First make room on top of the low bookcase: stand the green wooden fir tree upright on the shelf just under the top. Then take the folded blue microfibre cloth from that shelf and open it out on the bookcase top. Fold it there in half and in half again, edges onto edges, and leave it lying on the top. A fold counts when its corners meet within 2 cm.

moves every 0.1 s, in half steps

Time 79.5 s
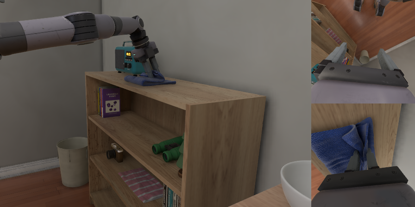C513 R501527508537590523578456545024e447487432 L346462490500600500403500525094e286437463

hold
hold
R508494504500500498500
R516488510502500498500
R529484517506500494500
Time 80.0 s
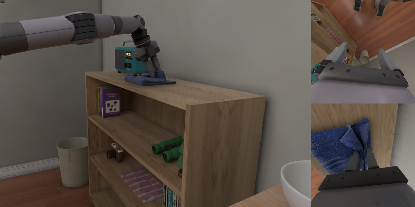C513 R503525509538589523577455545024e446486434 L346462490500600500403500525094e286437463

R537482521508500492500
R535474519506500490500
R520466513506500492500
R492452496
R465446479500500500500
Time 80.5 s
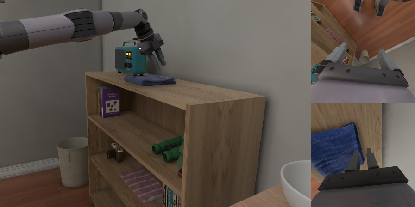C513 R506516511544586528574448542024e444484438 L346462490500600500403500525094e286437463

R439448462496500504500
R421454452496500506500
R410458445496500506500
R406460445496502506500
R408462447494502506500
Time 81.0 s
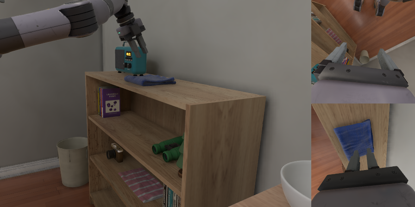C513 R485505498540588525577453544024e449481421 L346462490500600500403500525094e286437463

R414466451
R435474460496500504500
R455484473
R478494487498500504500
Re498490496
